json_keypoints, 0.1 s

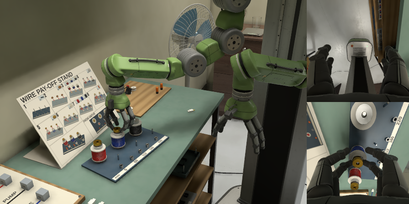R 491 -419 93, 0 0 -100, -25 97 0, 35, tips 18 -25 146, 18 26 146, -18 19 145, -18 -20 146. L 388 34 171, 0 0 -100, 0 -100 0, 126, tips 18 74 147, 18 -74 147, -18 -74 147, -18 74 147. Base. Camera 1205 430 748, -65 -61 -45, -67 74 -3
{"right": {"points": [491.7, -420.0, 213.4, 498.2, -446.1, 93.3, 484.6, -392.8, 93.5], "thumb": [18.2, -25.4, 146.4], "index": [18.4, 25.7, 146.1], "middle": [-18.4, 18.7, 145.3], "ring": [-18.4, -20.2, 145.5]}, "left": {"points": [388.1, 34.2, 290.9, 387.8, -38.6, 170.8, 387.9, 107.5, 171.0], "thumb": [18.4, 74.0, 146.6], "index": [18.4, -74.1, 146.5], "middle": [-18.4, -74.1, 146.5], "ring": [-18.4, 74.1, 146.5]}, "base": [0.0, 0.0, 0.000]}

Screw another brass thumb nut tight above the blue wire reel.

{"right": {"points": [490.2, -415.1, 214.3, 488.1, -442.0, 94.2, 491.8, -386.8, 94.5], "thumb": [18.2, -25.3, 146.4], "index": [18.4, 26.2, 146.2], "middle": [-18.4, 2.7, 139.2], "ring": [-18.4, -3.4, 138.8]}, "left": {"points": [387.9, 34.6, 291.0, 387.7, -38.3, 170.9, 387.8, 107.8, 171.1]}}
